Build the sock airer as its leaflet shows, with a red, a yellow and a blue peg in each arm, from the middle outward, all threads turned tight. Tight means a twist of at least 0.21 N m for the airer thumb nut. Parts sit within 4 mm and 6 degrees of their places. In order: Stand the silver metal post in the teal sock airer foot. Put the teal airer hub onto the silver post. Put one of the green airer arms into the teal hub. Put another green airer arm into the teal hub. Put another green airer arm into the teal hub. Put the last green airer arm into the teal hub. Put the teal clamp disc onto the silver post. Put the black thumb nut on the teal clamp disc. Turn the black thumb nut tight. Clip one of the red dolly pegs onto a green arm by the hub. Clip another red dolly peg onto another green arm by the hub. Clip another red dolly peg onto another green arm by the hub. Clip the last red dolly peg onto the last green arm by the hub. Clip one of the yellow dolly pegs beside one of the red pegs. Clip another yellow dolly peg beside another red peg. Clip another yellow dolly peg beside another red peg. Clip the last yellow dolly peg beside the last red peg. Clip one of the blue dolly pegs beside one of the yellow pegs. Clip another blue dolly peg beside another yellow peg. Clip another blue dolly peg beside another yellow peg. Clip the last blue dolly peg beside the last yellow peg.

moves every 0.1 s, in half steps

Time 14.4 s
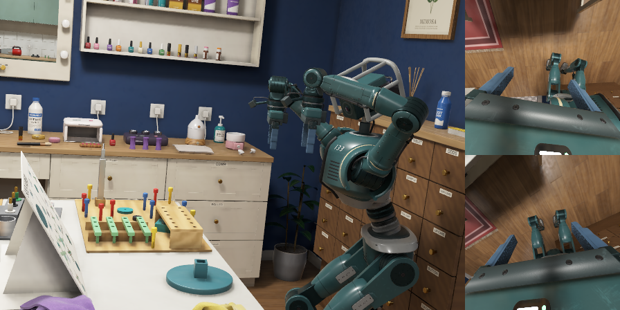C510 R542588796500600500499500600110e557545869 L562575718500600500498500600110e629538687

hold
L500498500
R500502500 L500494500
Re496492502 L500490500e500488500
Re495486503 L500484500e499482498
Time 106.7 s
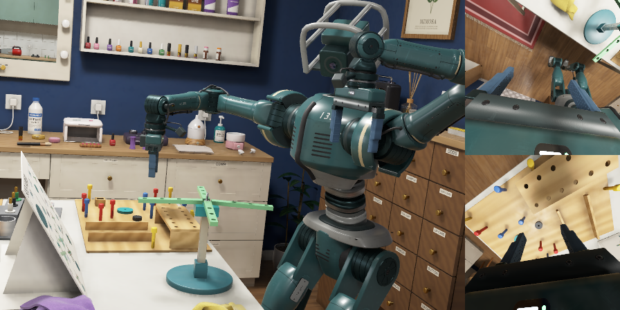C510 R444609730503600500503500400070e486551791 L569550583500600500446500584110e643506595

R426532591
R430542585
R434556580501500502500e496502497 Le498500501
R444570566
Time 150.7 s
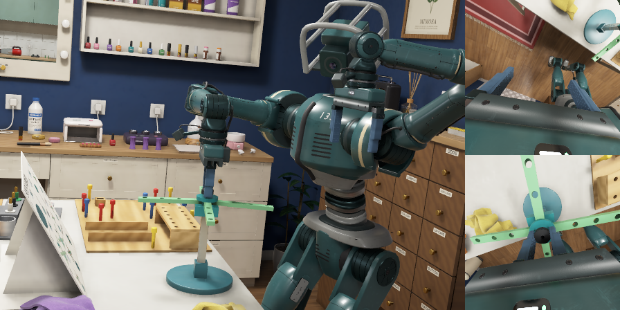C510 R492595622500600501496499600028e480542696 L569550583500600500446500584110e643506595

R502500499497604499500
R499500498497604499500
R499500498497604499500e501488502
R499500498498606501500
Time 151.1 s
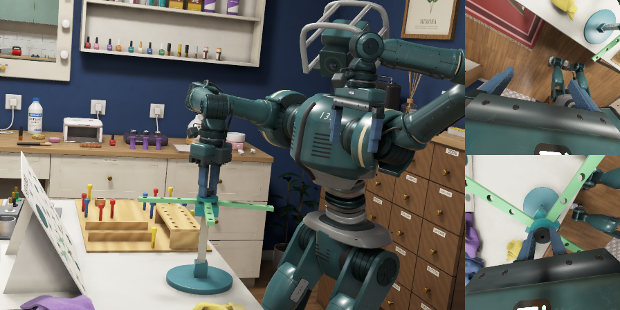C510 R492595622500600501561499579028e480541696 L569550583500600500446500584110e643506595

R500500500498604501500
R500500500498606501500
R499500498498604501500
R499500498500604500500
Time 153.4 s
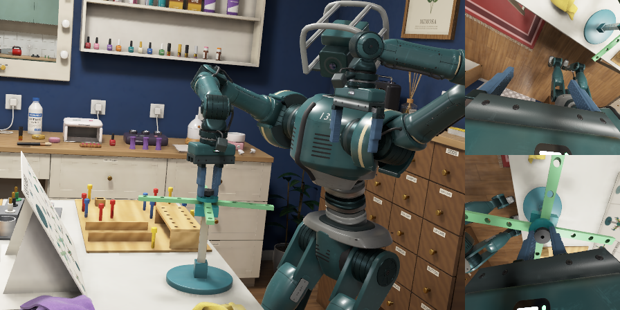C510 R492595622500600501413500451028e484529696 L569550583500600500446500584110e643506595

hold
R501500502498502501511
hold
R500500500500500500500
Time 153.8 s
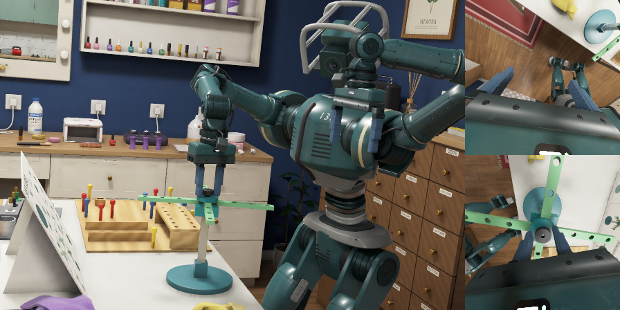C510 R492595623499600500412499452039e484529697 L569550583500600500446500584110e643506595

hold
R500500500500490500500
R500500500500452500500
R500500500500414500500
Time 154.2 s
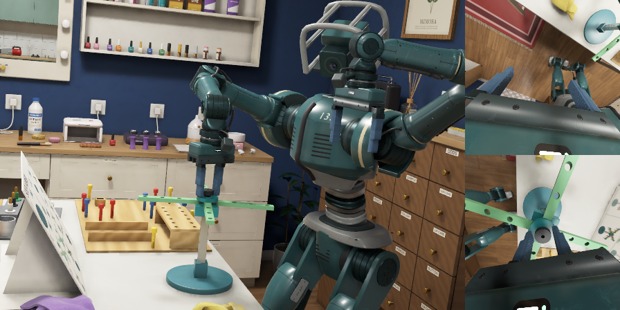C510 R492595623500600500428500431039e484530697 L569550583500600500446500584110e643506595

R500502500500398500500
R500500500500396500500
R500500500501394502500
R500500500501396502500
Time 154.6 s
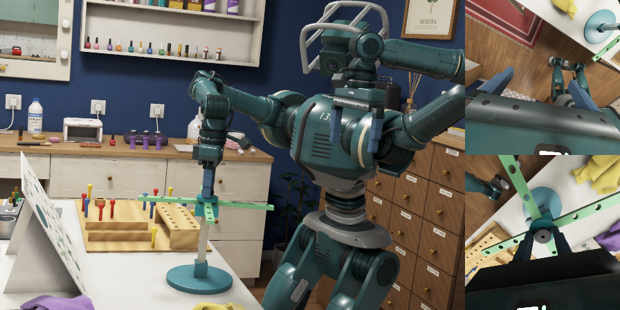C510 R492595623500600500499500400039e482533697 L569550583500600500446500584110e643506595

R500500500500396500500
R500500500500396500500
R500500500500396500500
R500502500500396500500e498506501
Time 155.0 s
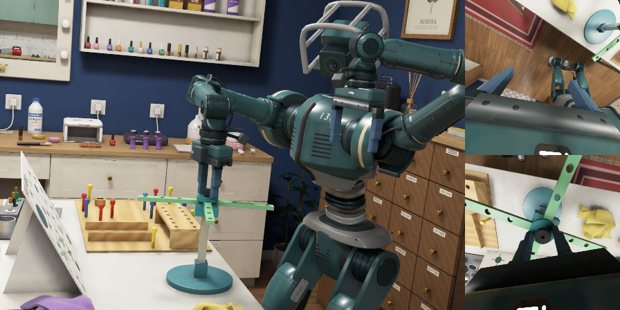C510 R492595623500600500571500430039e481537697 L569550583500600500446500584110e643506595

R500500500500396500500
R500498500499396503500
R500500500498396501500
R498500501500394500500
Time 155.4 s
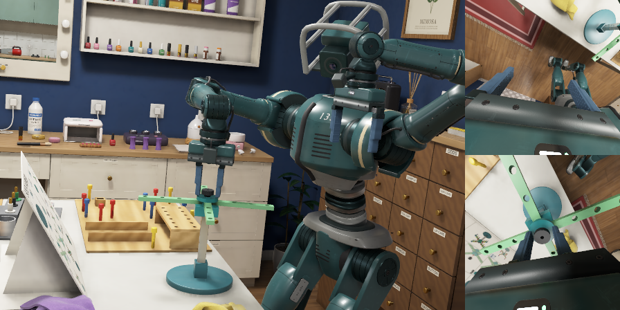C510 R492595623500600500600500502039e481538697 L569550583500600500446500584110e643506595

R498500501501396502500
R500500500501398502500
R502500499500394500500
R500502500500394500500
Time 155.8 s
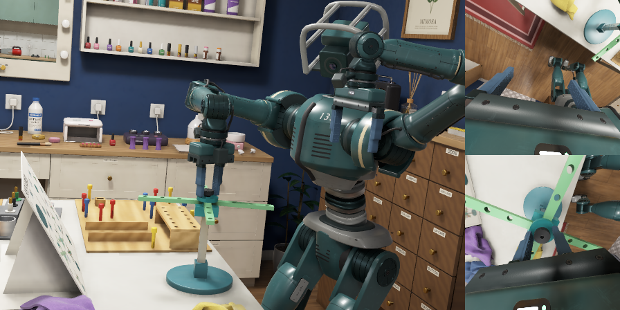C510 R492595623500600500568500573039e480541697 L569550583500600500446500584110e643506595

R500502500500396500500
R500500500500398500500
R500500500501396502500
R500500500501394502500
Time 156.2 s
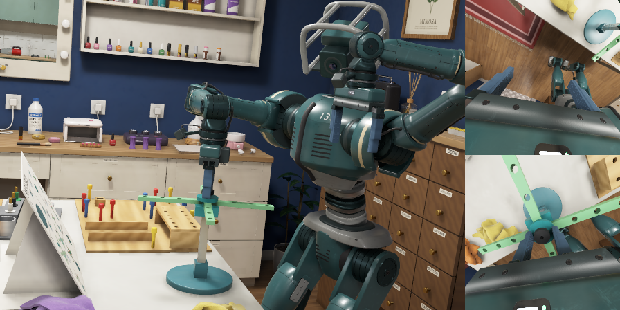C510 R492595623500600500495500600039e480543697 L569550583500600500446500584110e643506595

R502500499500396500500
R500500500500396500500
R498500501501396502500
R500500500501396502500
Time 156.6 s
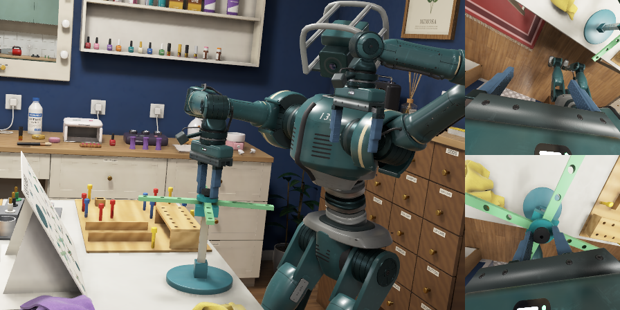C510 R492595623499600500426500567039e479544697 L569550583500600500446500584110e643506595

R502500499500394500500
R500500500500404500500
R498500501500444500500
hold
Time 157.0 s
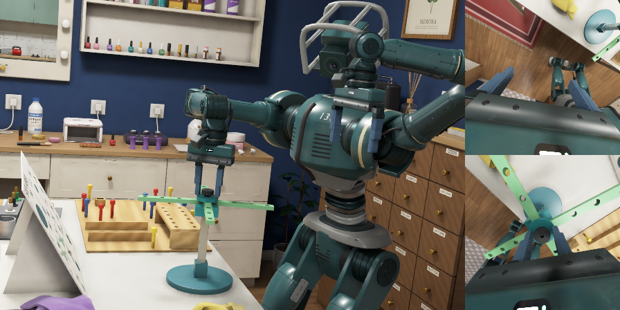C510 R492595623500600500402500518039e479545697 L569550583500600500446500584110e643506595

R500500500500498500500
R500500500500500500461
hold
hold
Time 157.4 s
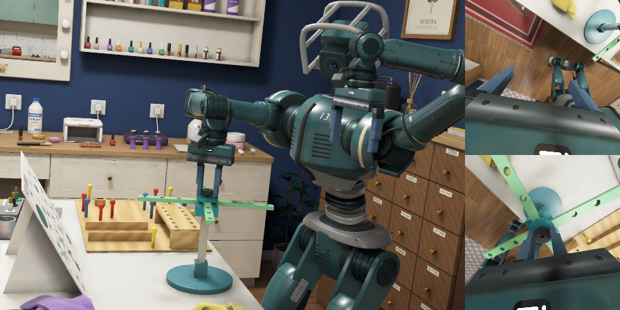C510 R492595623500600500402500517029e479545697 L569550583500600500446500584110e643506595

hold
R500500500500510500500
R500500500500548500500e502488499
R500500500500588500500
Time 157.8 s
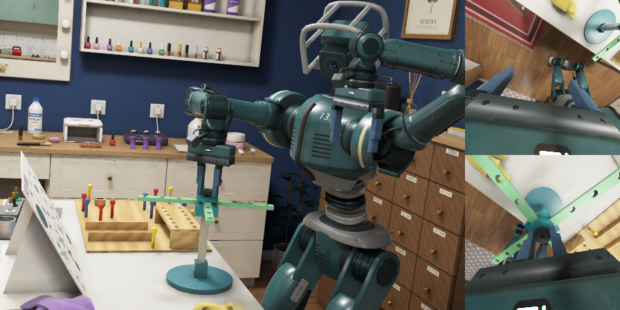C510 R492595623500600500409500542028e479544697 L569550583500600500446500584110e643506595

R500500500500602500500
R500500500500604500500
R500500500500606500500
R500500500500604500500
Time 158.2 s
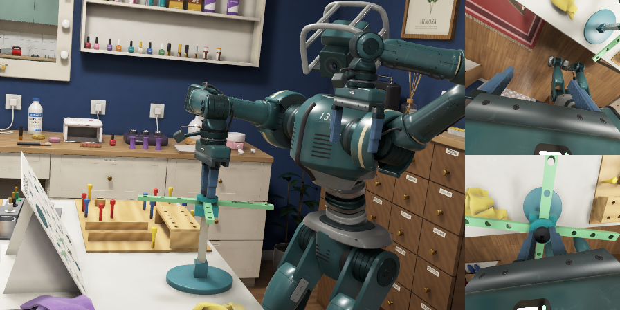C510 R492595623499600500466500594028e480543697 L569550583500600500446500584110e643506595

R498500501499604498500
R498500501499606498500
R500500500500604500500
R500500500500604500500
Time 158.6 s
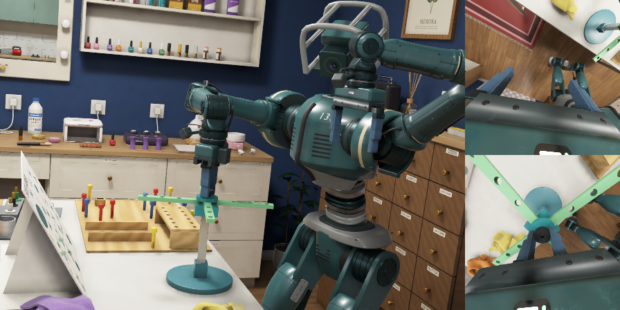C510 R492595623500600500544500590028e480542697 L569550583500600500446500584110e643506595

R500500500500606500500
R500500500499606498500
R500500500499606498500
R500500500500606500500
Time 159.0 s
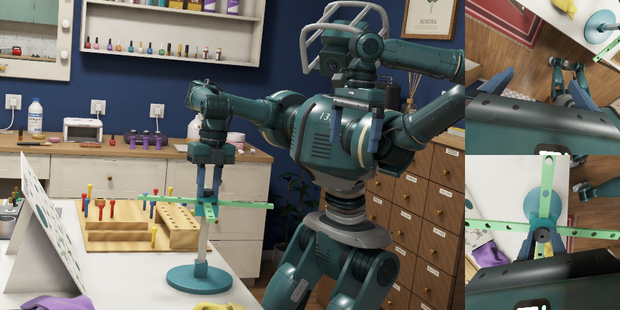C510 R492595623500600500595500531028e480540697 L569550583500600500446500584110e643506595

R500500500500606500500
R500500500500606500500
R500500500500604500500e504482500
R500500500500604500500
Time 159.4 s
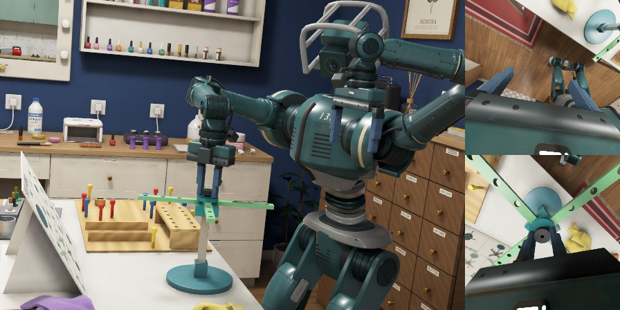C510 R492595623500600500589500454028e481538697 L569550583500600500446500584110e643506595

R500500500500606500500
R500500500500600500500
R500500500500574500500
R500500500498548501500
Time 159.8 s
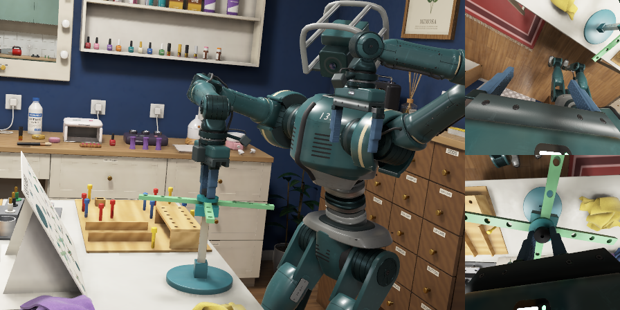C510 R492595623500600500544500410028e482535697 L569551583500600500446500584110e643506595

R500500500498538501500
R500500500500536500500
R502500499500536500500
R502500499500536500500
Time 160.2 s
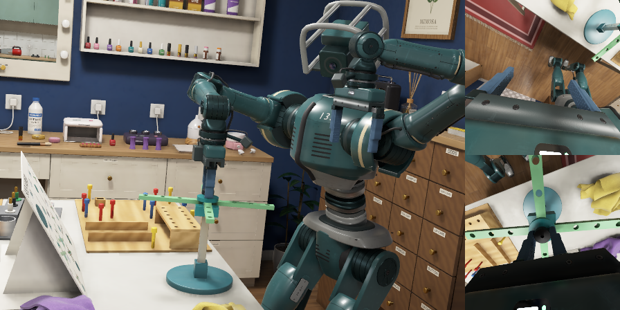C510 R492595623500600500519501402028e482535697 L569550583500600500446500584110e643506595

R500500500500536500500
R500500500500536500500
R500500500500536500500
R500500500498536501500
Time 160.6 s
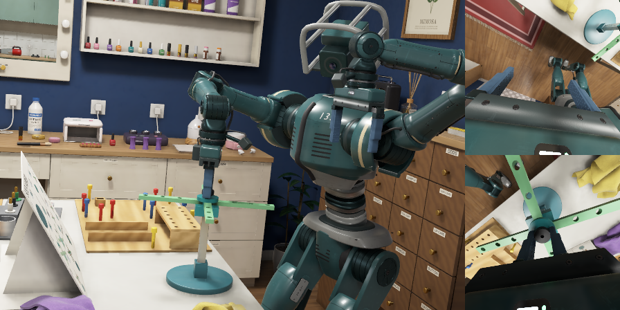C510 R492595622500600501496501400028e482534697 L569550583500600500446500584110e643506595

R503502501498536501500
R502502499500536500500
R500502500499536498500
R500502500499536498500
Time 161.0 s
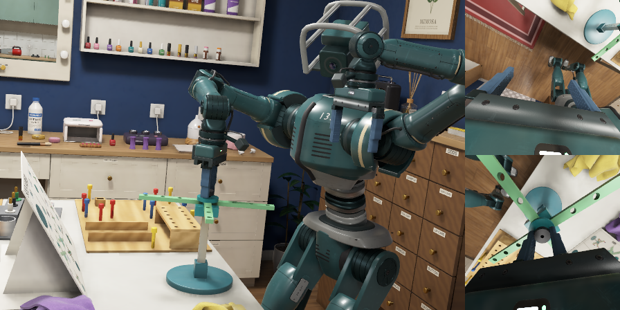C510 R492595623500600500470500405028e482533697 L569550583500600500446500584110e643506595

R500502500500536500500
R500500500500492500500
hold
R500500500500492500500
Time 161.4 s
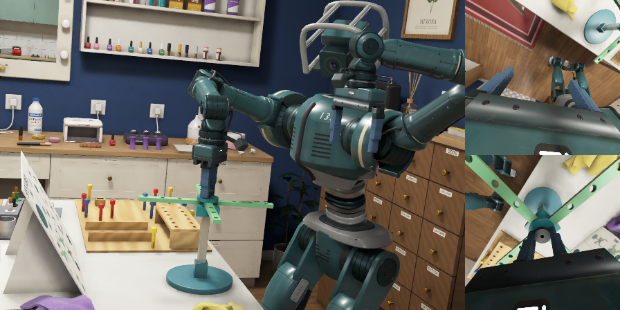C510 R492595623500600500467500406028e482533697 L569551583500600500446500584110e643506595

R500500500
hold
R500500500500504500500
R500500500500524500500
R500500500500540500500
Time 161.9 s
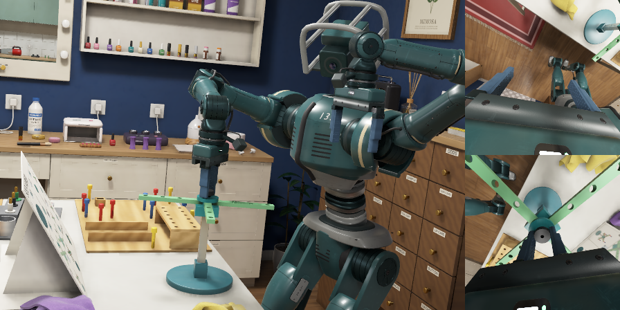C510 R492595623500600500456500410028e482532697 L569550583500600500446500584110e643506595

R500500500500530500500
hold
hold
R500500500500492500500
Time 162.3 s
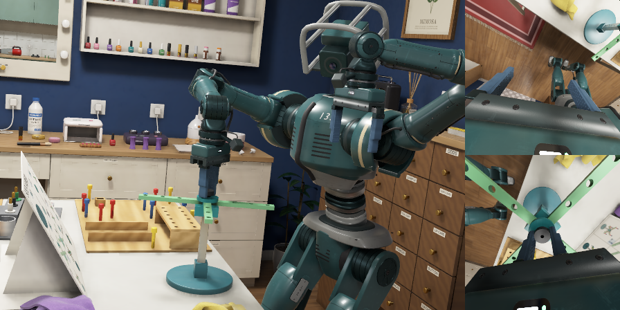C510 R492595623500600500449500414028e483532697 L569550583500600500446500584110e643506595

R500500500500482500500
R500500500500486500500
hold
hold
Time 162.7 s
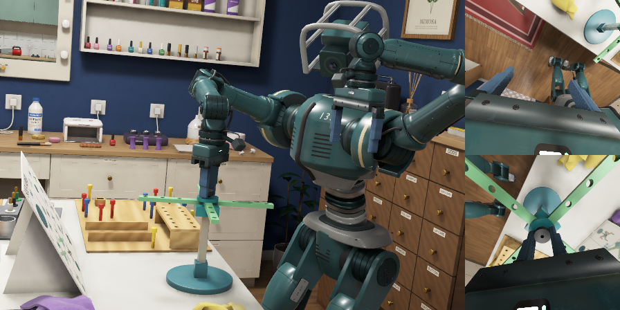C510 R492595623500600500456500410028e483532697 L569550583500600500446500584110e643506595

R500500500500500500511
hold
hold
hold
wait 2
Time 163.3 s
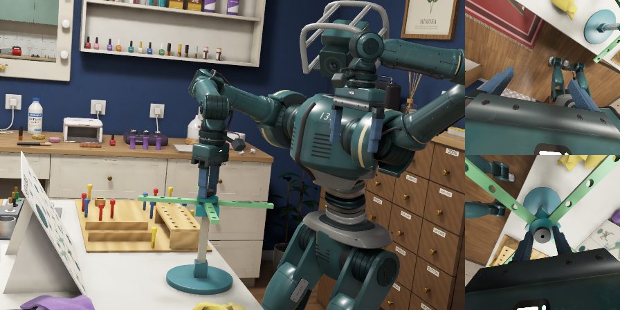C510 R492595623500600500456500410039e482532697 L569550583500600500446500584110e643506595

R500484500
R499468503500500500490
R494462510
R485468524
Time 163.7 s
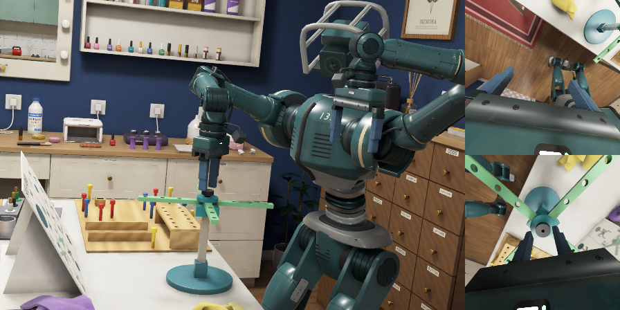C510 R492591623500600500456500410039e483530698 L569550583500600500446500584110e643506595

R468478546
R452492571
R438506592
R432514602
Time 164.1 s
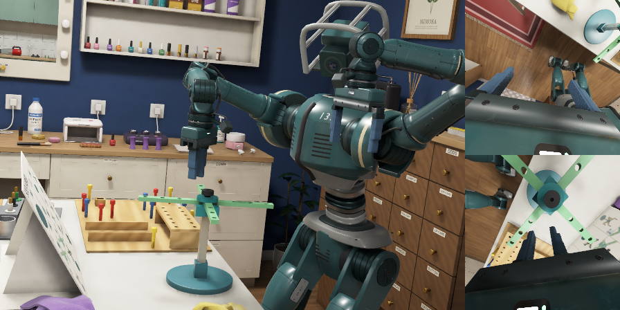C510 R481588638500600500456500410029e476528713 L569551583500600500446500584110e643506595

R430520603
R432524602
R433528601501502502500
R430528603e492516597
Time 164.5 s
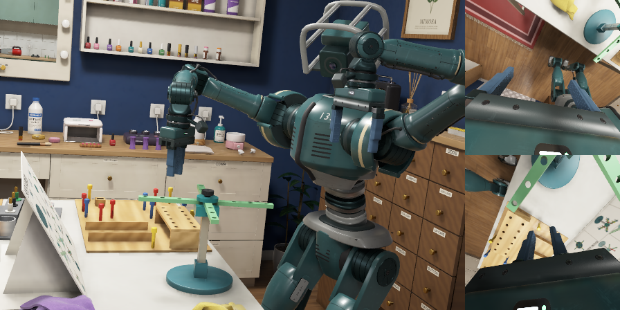C510 R468592658500600500456500410029e470532736 L569551583500600500446500584110e643506595

R430526603e499516591
R430526603e504520588
R432526602
R431526600
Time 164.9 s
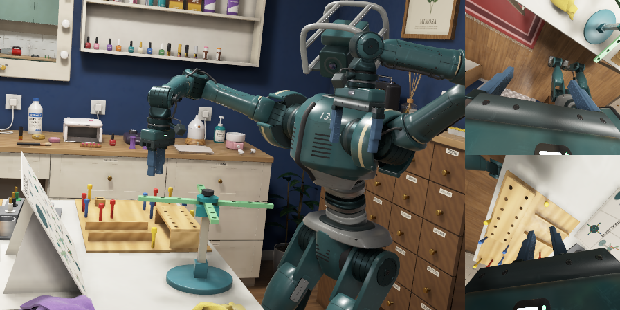C510 R451599683500600500455500411029e470536756 L569551583500600500446500584110e643506595

R431526600
R432526602500502500500
R430526603
R432528602e517516545
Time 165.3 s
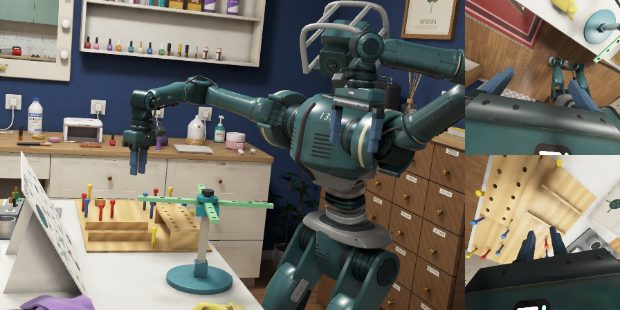C510 R435604706500600499455500411029e474543770 L569550583500600500446500584110e643506595

R433532599
R433538596
R440552591
R446560581
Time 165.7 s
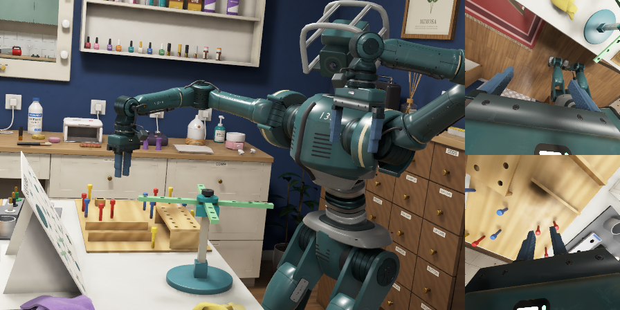C510 R421613727500600500455500411029e476547776 L569551583500600500446500584110e643506595

R462564556
R476564531
R489550513
R497532504501502502500
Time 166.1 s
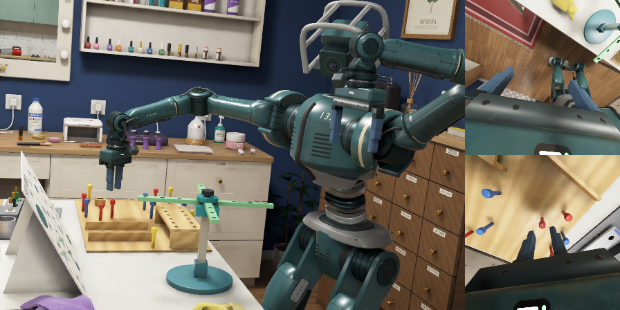C510 R415627736500600500455500411029e475552776 L569550583500600500446500584110e643506595

R500516500
hold
hold
hold
hold
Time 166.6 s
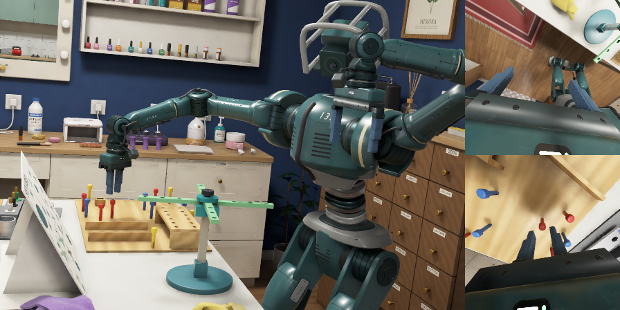C510 R415629736500600500454500411029e475552775 L569550583500600500446500584110e643506595

R500512500
R500524500
R502530499
R500530500
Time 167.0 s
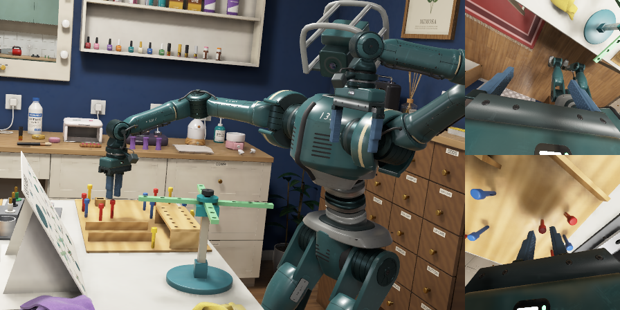C510 R415633736500600500454500411029e475554775 L569550583500600500446500584110e643506595

R500526500
R500520500
R499512498
hold
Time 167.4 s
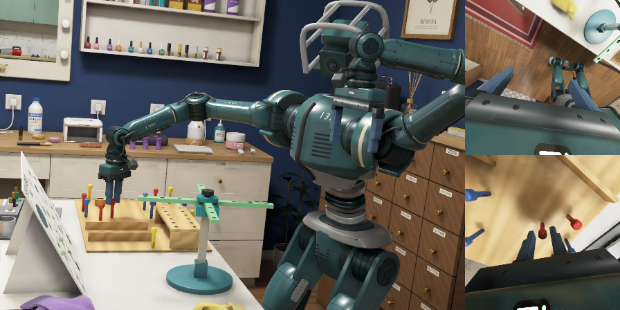C510 R415637736500600500454500411029e474556773 L569550583500600500446500584110e643506595

hold
R501498502500500500470
hold
hold
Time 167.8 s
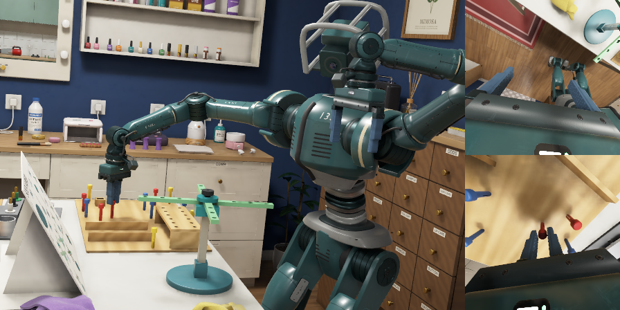C510 R415637736500600500454500411016e474556774 L569550583500600500446500584110e643506595

hold
hold
hold
R500484500e499488503
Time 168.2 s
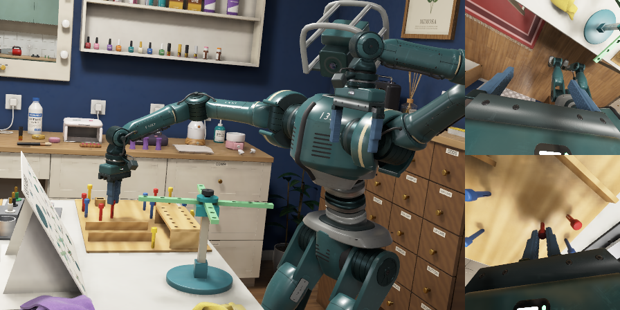C510 R415637736500600500454500411015e474556774 L569550583500600500446500584110e643506595

R501462497e505478504
R505436493
R514418484
R529410464500498500500
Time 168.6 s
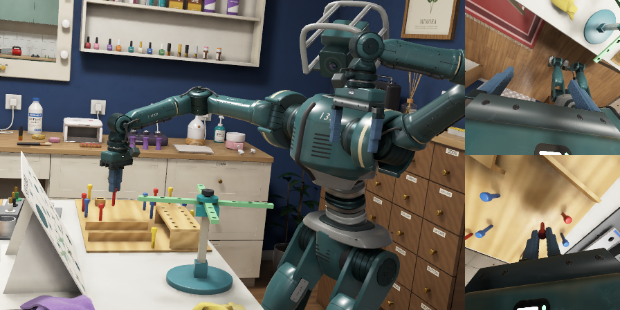C510 R416624734499600500454500411015e476550776 L569550583500600500446500584110e643506595

R543414445
R556424427501498497500
R564438416501496497500
R569450409
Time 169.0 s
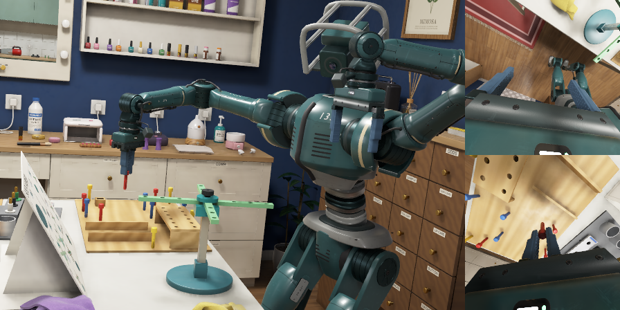C510 R428607719500600500456500410015e476545776 L569550583500600500446500584110e643506595

R571460408499498498500e489474470
R574464404499496498500e486470460
R572464405e485472454
R572464405500498500500e484472445
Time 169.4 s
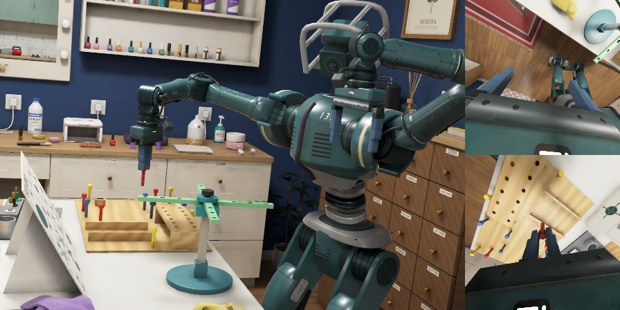C510 R442599701500600500458500409015e473539768 L569550583500600500446500584110e643506595

R574464404e485472438
R573464407499496498500e488470430
R573466407e492468425
R573466407
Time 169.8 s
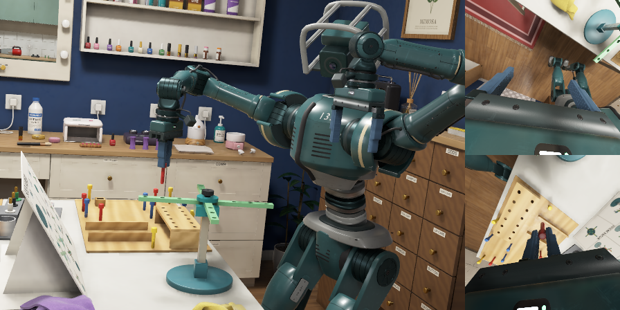C510 R460591678500600500459500409015e471532752 L569550583500600500446500584110e643506595

R572464405500498500500
R570464406500496500500
R572466405497496499500
R570470411497496499500
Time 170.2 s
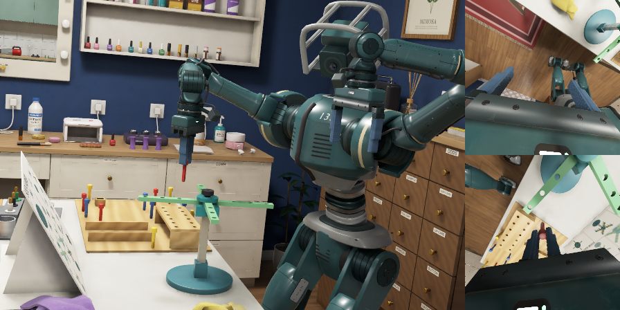C510 R474584659500600501461500408015e472526732 L569550583500600500446500584110e643506595

R565476418
R554488431500498500500
R540500447
R523512467
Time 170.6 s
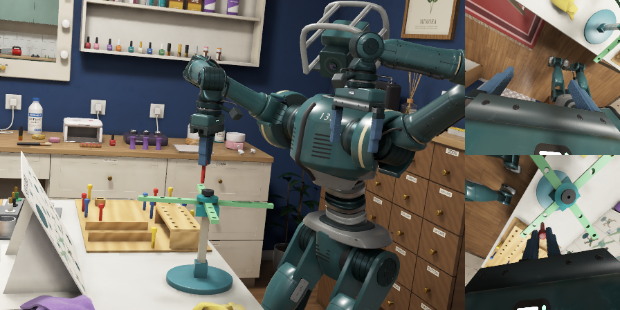C510 R489580641500600500463500407015e477523716 L569551583500600500446500584110e643506595

R510518485
R503512496
hold
R500500500
hold
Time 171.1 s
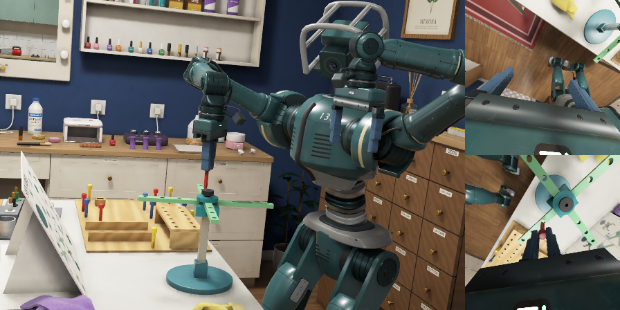C510 R490582639500600500463500407015e477524714 L569550583500600500446500584110e643506595

hold
R500504500
R499508498
R497512499
R497512499
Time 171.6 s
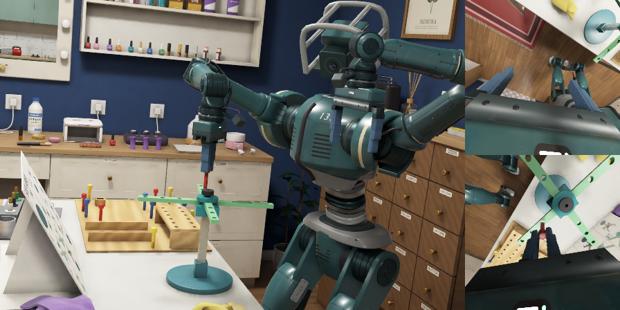C510 R490584639500600500463500407015e477525713 L569550583500600500446500584110e643506595

R498510501
R500510500
R500510500e500498500
R500510500e500498500
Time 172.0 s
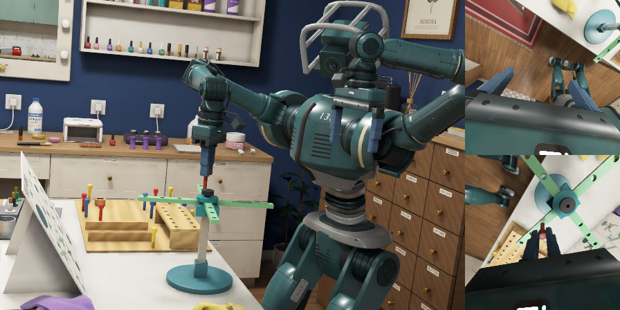C510 R490586639500600500463500407015e477526713 L569550583500600500446500584110e643506595

R500510500e500500500
R500512500
R500510500
R500510500
